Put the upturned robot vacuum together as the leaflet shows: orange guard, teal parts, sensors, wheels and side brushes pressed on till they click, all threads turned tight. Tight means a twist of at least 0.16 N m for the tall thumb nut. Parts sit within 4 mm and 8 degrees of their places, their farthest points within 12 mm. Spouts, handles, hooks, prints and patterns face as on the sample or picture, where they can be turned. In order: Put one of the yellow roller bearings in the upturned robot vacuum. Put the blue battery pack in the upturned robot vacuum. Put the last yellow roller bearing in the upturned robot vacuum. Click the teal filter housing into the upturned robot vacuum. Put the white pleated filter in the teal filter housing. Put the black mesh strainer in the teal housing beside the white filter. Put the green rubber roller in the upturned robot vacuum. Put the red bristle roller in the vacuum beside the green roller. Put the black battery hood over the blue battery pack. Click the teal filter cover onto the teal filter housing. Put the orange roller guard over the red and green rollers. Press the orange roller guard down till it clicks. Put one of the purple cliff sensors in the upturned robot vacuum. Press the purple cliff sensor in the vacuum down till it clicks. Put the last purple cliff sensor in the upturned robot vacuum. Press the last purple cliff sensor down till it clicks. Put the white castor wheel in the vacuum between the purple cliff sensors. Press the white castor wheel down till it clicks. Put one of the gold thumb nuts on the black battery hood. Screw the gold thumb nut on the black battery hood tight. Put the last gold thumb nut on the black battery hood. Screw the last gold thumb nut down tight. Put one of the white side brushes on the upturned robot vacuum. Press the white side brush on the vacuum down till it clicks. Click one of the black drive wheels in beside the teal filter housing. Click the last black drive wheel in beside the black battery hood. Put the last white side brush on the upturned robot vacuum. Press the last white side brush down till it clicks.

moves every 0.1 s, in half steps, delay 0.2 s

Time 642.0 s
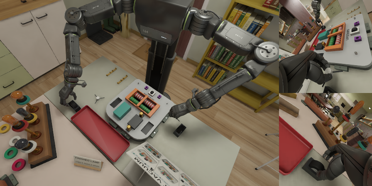C555 R406681359500600500436500423041t513513605i520566605m505566605r492534555l482533550e416603445 L557674340501600500600499505015t513476604i520449605m505448605r492466548l482466543e636592370

L481498585502572500500
L484500581502566500500
L485504571502558500500e472500473
L489514558500546500500
L492520543500536500500
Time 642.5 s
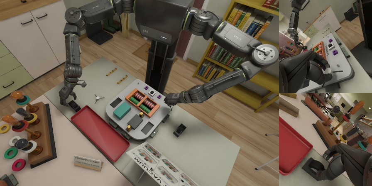C555 R405681359500600500436500423041t513513605i520566605m505566605r492534555l482533550e416603445 L553674358500600500589500454015t513476604i520449605m505448605r492466548l482466543e634594367

L495522527500522500500r500499499l500499500
L498518514
L501512506
hold
hold
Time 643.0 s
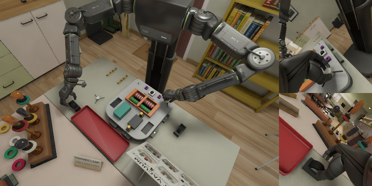C555 R405681359500600500436500423041t513513605i520566605m505566605r492534555l482533550e416603445 L551678365500600500578500437015t513476604i520449605m505448605r492465547l482465543e629595363

hold
hold
hold
R502498502
hold
L500500500
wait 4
L500500500504502497500
L500500498505504495500
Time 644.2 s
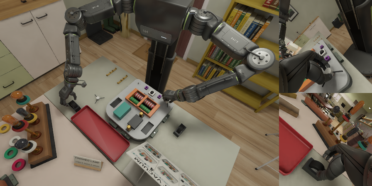C555 R406681359500600500436500423041t513513605i520566605m505566605r492534555l482533550e416603445 L552679364500600500578500437015t513476604i520449605m505448605r492465547l482465543e629595363

L500504498
L498508500
L500512502
L500512502
L500512502
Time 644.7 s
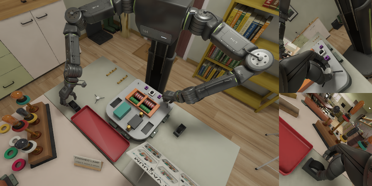C555 R406681359500600500436500423041t513513605i520566605m505566605r492534555l482533550e416603445 L551679364502600503577500436015t513476604i520449605m505448605r492465547l482465543e627595362

L500512502
L500512502
L500510502
hold
hold
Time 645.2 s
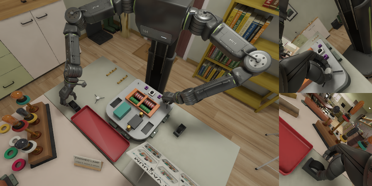C555 R406681359500600500436500423041t513513605i520566605m505566605r492534555l482533550e416603445 L551682364502600503577500436015t513476604i520449605m505448605r492465547l482465543e626597361

L500500502t501490497i499505498m500505498r500499500
L500498502t500496499i500502499m500502499
Lt500501500i500499500m500499500r500501500
Lt500501500r500501500
L500494502496500503500t500501500i500498500m500498500
L500490502495500505500t500502500i500497500m500497500
L502480502t500504500i500495500m500495500
L499472504i500494500m500495500r500500502l500500502
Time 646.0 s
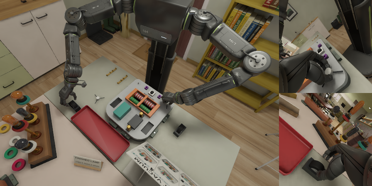C555 R406681359500600500436500423041t513513605i520566605m505566605r492534555l482533550e416603445 L551683364502600502577500436019t513479605i520448605m505447605r492465547l482465543e626597361

L488476516t500501500r500501505l500502504
L477488523r500501504l500501503
L479504521l501502504
L488514514t500499500r500500502l501501503
L497522506
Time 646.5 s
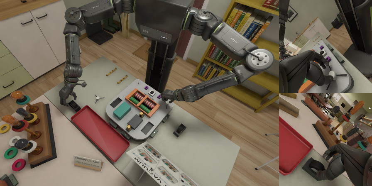C555 R406681359500600500436500423041t513513605i520566605m505566605r492534555l482533550e416603445 L550679366500600500577500436028t513481604i520441605m505441605r492466551l482466546e627596362

L501526504r500500502
L502526502r500500502l500500501
L502532502
hold
Lr500500501
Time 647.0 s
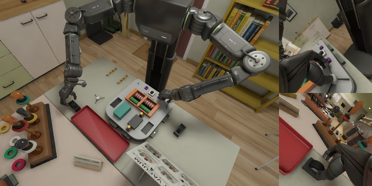C555 R406681359500600500436500423041t513513605i520566605m505566605r492534555l482533550e416603445 L548681367500600499577499436028t513481604i520441605m505441605r492466554l482467549e625597361

L504512499t499498501e498502498
L504494501
L503482504t498499502
L503472504
R503496504 L503474506
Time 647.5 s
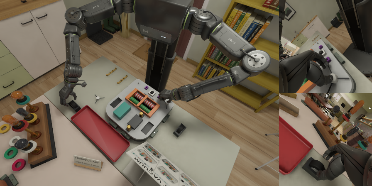C555 R405681359500600500436500423041t513513605i520566605m505566605r492534555l482533550e417603445 L548681367502600499577498436027t514480604i520441605m505441605r492466555l482467550e624596360

Lt500500499
Lt501500499
hold
hold
hold
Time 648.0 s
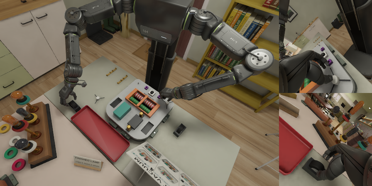C555 R406681359500600500436500423041t513513605i520566605m505566605r492534555l482533550e416603445 L548677367500600500577500436026t512480605i520441605m505441605r492466555l482467550e627595361

hold
R501516504t500505500i500495500m500495500 L500490500t500506500i499494500m500494500
R501534506 L503482494t500508500i499493500m500493500
R501542504t500505500i500495500m500495500 L513476474498502500500
R501534504t500505500i500495500m500495500 L524476450498504500500i500497500m500497500
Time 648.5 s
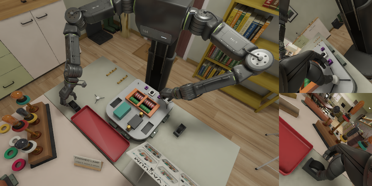C555 R406681359500600500436500423040t513513605i520565605m505565605r492534555l482533550e417603445 L548677367500600500577500436028t513481604i520440605m505440605r492466555l482467550e627595361

Rt500504500i500495500m500495500 L533486429500506500500
Rt500504500i500495500m500495500 L539496416500506500500
Rt500504500i500494500m500495500 L545506409500506500500
R500500502t500505500i500494500m500495500 L544508405500506500500e482502486
Rt500502500i499494500m500495500 L544510405500506498500e475500481
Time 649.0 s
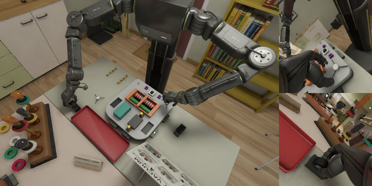C555 R406688359500600500436500423024t513520605i520557605m505557605r492534555l482533550e418607444 L553674356500600500575500434041t513488604i520434605m505434605r492466555l482467550e629594363

Rt500505499i499498499m500498499 L544512405500506498500
Rt501513496i499495498m500496498r500500498l501500499 L542512408498506498500
R500498502t502521493i499492497m500493496l501500498 L539512414498506498500
R502490502r500500497 L531516431498506498500
R504478501t502520493i498489496m500490496l500500498 L524522449
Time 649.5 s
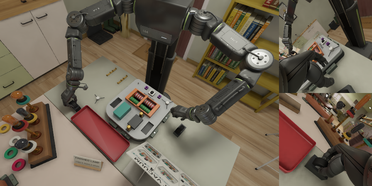C555 R406688359500600500436500423020t513522605i520554606m505554605r492534555l482533550e418607444 L563676335500600501572501430041t513488604i520434605m505434605r492466555l482467550e624595360

R508456503500496500500t502519494r500500498l500500498 L514522472
R517436504500490500500m499490496r500500498e487466512 L509520489
R539430505500472500500i498489497r500500498l500500498e484458520
R566436508500456500500e485460524
R588454509500440498500r500500498l500500498e488468520
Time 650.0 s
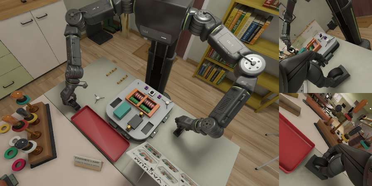C555 R407682359500600500438500422018t513523604i520553605m506554605r492534551l482533546e416604446 L568680324500600500570500429041t513488604i520434605m505434605r492466555l482467550e619598357

R602468507500432498500e493474509
R606478508500426498500
R610482508500424500500r499501499l500501499
R610482510500424500500
R610482508500426498500
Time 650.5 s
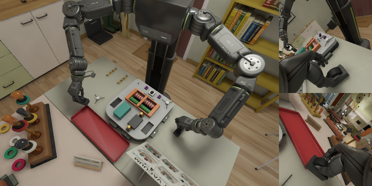C555 R424672360500600500475500403018t513523604i520554606m505554605r492533549l482533544e414597450 L568681324501600500570499429041t513488604i520434605m505434605r492466555l482467550e619598357

R610484510500426498500
R610488508500426498500r500501499l500501499
R610490508500424500500
R610494508500426500500
R600498507500432498500e520504453
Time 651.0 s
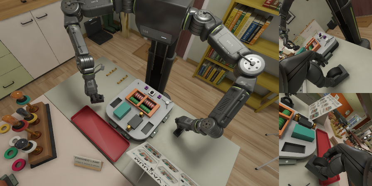C555 R448669362500600500529500404018t513523604i520554606m505554605r491535548l482535543e415592446 L568681324501600500570499429041t513488604i520434605m505434605r492466555l482467550e619598357

R588504509500440498500
R570512507500452498500
R553520505500464498500
R531522504500480500500
R515518504500490500500
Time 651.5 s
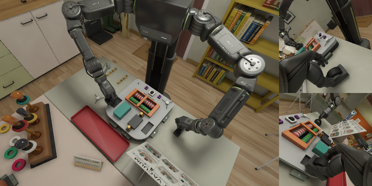C555 R468669363500600500571500429018t513523604i520554606m505554605r492535547l482535543e418593437 L568681324501600500570499429041t513488604i520434605m505434605r492466555l482467550e619599357

R504510503
R501504504
hold
hold
Rt501519493r500501499
